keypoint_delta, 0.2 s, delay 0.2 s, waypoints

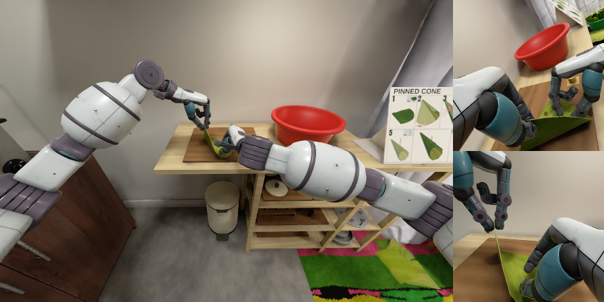R -16 358 532, -45 78 44, 21 -38 90, 5, tips 19 39 154, 24 74 155, 8 54 93. L -93 275 570, 19 98 8, -84 21 -50, 0, tips 22 -49 153, 25 -66 155, 9 -55 83. Base. Head 0 36. Camera 403, 0 58 81, 100 0 0

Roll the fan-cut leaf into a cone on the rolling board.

R491494495503498507503502499t502504499i500501500m501500499 L448526473555483529552473528t501492498i501508497m500499496 B501500500 E499501
